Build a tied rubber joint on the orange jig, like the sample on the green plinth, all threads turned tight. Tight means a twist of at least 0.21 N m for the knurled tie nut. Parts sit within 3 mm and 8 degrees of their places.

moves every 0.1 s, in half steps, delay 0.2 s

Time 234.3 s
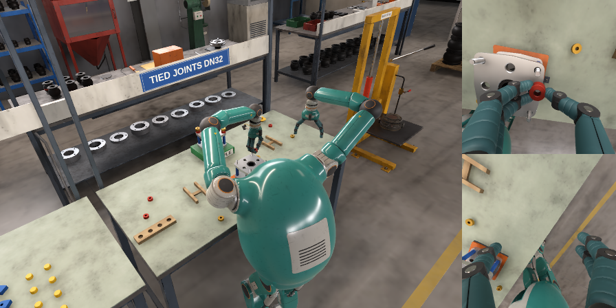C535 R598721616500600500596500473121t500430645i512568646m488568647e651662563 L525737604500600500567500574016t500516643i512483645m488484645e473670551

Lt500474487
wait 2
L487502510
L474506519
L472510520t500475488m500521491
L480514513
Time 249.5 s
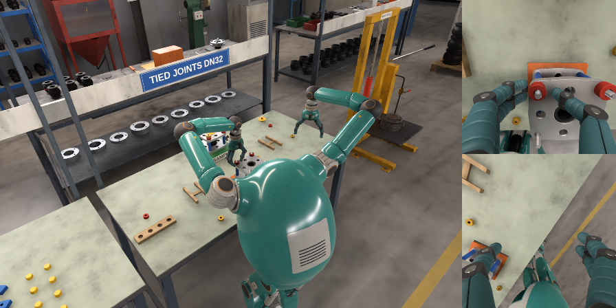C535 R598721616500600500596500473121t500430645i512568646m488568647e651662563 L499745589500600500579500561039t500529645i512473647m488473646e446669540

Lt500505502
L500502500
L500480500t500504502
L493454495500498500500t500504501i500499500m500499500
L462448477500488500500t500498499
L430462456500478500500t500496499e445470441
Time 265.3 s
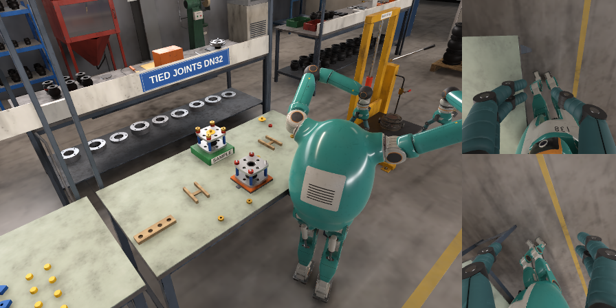C535 R759722595500600500532500405121t500430645i512568646m488568647e743662523 L675733636499600500557500417038t500528645i512473647m488473646e608659671

B509495488
hold
hold
hold
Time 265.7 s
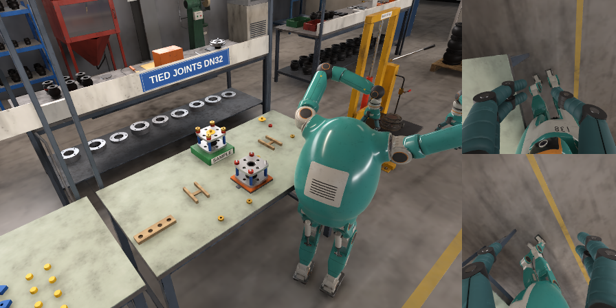C535 R768722590500600500525500403121t500430645i512568646m488568647e748662517 L687733636499600500551500414038t500528645i512473647m488473646e626659677

hold
hold
hold
hold
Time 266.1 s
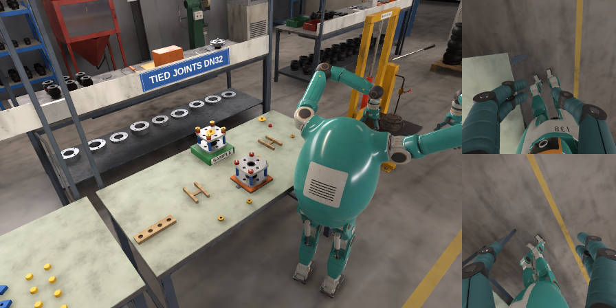C535 R767721590500600500525500403121t500430645i512568646m488568647e747662517 L686733636500600500551500414038t500528645i512473647m488473646e626659677

L483504523500490500500t500498500i500503500m500502500
L466508551500480500500t500495500i500506500m500504500
L449510576500470500500
L435512593500462500500t500496500m500504500
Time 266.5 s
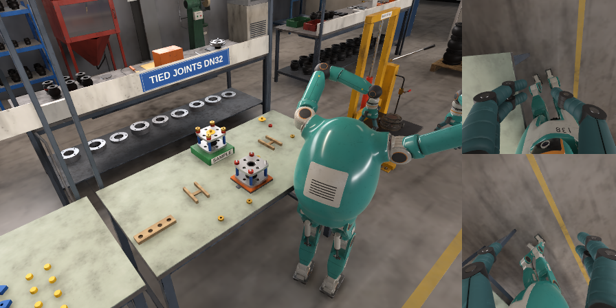C535 R767721589500600500525500403121t500430645i512568646m488568647e748662517 L684734639500600500555500416036t500527645i512474647m488474646e624659678

L430514601500458500500t500492498i500506498m500506499e398504531
L428514602501458502500t500499500i500501500m500502500
L426514598501458502500t500494498i500505498m500504499
L425514596501458502500t500502501i500498501m500499501
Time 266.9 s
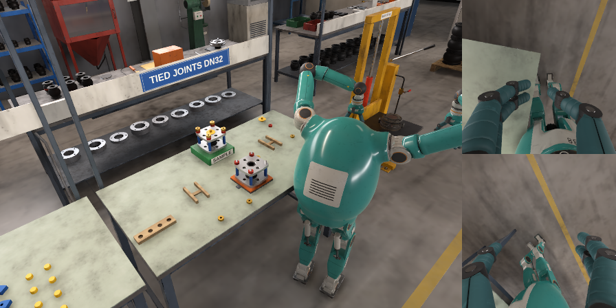C535 R767721590500600500525500403121t500430645i512568646m488568647e748662517 L670736659500600500576500435024t500520645i512480646m488479646e605661686

L423514595501458502500t500502501
L420514595500458500500e408518499
L419514593500456500500e411518492
L417514589501456502500e418518488
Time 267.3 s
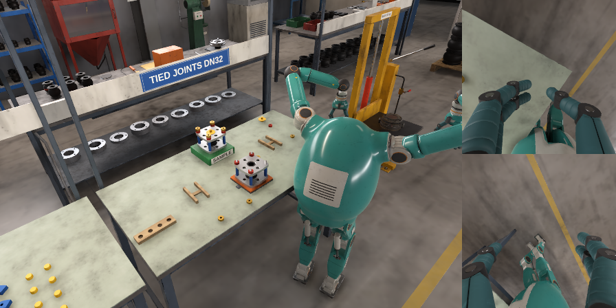C535 R767721590500600500525500403121t500430645i512568646m488568647e748662517 L653739680500600500592500462024t500521645i512480647m488479647e584665689

L414516589501458502500e426522486
L414512589503458501500
L410516584501458502500
L408518581501458502500
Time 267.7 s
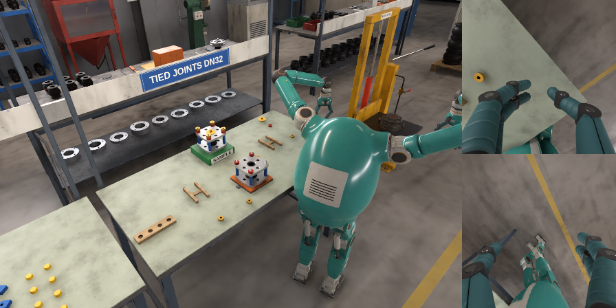C535 R767721590500600500525500403121t500430645i512568646m488568647e748662517 L635742699500600500600500493026t500522646i512479647m488479647e565669687

L406518577500458500500
L404520574500458500500
L400520571501456502500
L401520569501456502500
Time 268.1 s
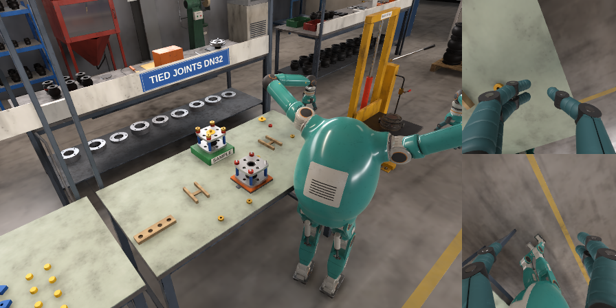C535 R767721590500600500525500403121t500430645i512568646m488568647e748662517 L615746716500600499597500525026t500522646i512479647m488479647e551674683

L400520567503458501500e471508482
L397520566503460501500e479506487
L396520564501458502500
L394522561501458502500
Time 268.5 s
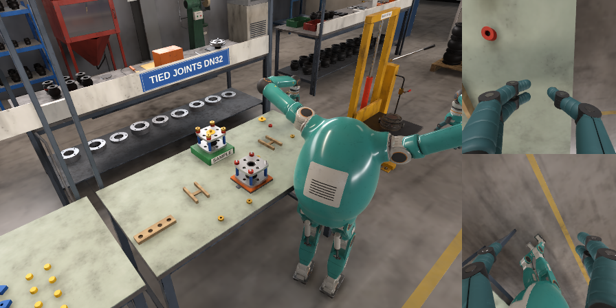C535 R767721590500600500525500403121t500430645i512568646m488568647e748662517 L593751731500600500584500555026t500522646i512479647m488479647e543678678

L393520559500458500500
L394518556500460500500
L400518551501462502500
L411518545503466501500
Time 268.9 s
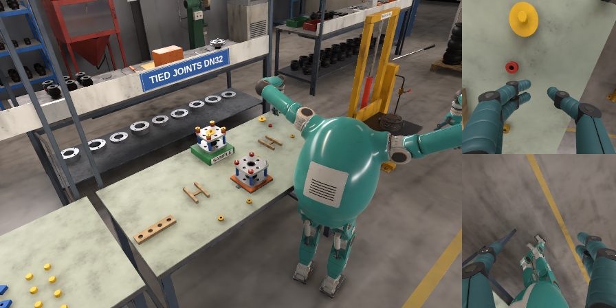C535 R767721590500600500525500403121t500430645i512568646m488568647e748662517 L570755744501600499562500578026t500522646i512479647m488479647e541680677

L434512534503476501500
L460506522501484502500
L481504511e512500509
L491502505501496502500
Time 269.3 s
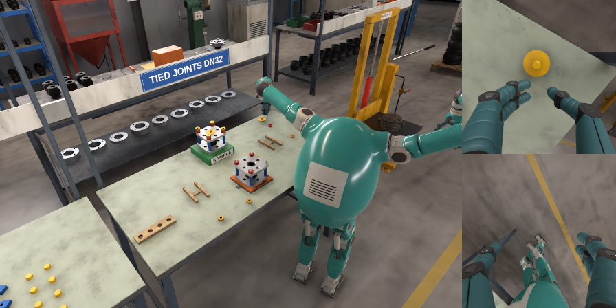C535 R767721590500600500525500403121t500430645i512568646m488568647e748662517 L553758752501600500544500590026t500522646i512479647m488479647e543683680

L497500502
L498500501500500500500
L500500500
hold
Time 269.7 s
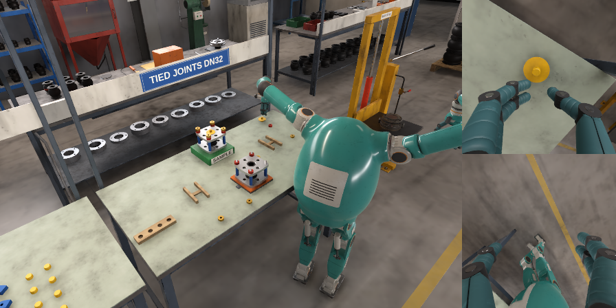C535 R767721590500600500525500403121t500430645i512568646m488568647e748662517 L551759753500600500541500591026t500522646i512479647m488479647e544683681

hold
hold
L486514503
L473528506
L473536506
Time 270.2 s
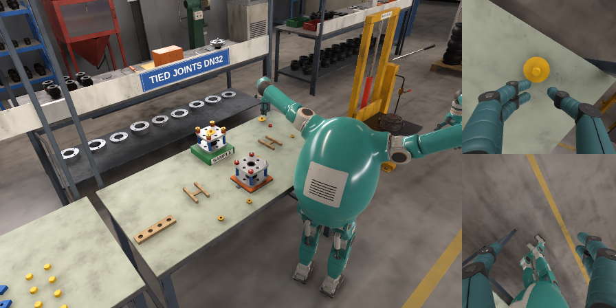C535 R767721589500600500525500403121t500430645i512568646m488568647e748662517 L551759754500600500542500591026t500522646i512479647m488479647e544683681

L482534505
L490528503
L497522499
L500512500
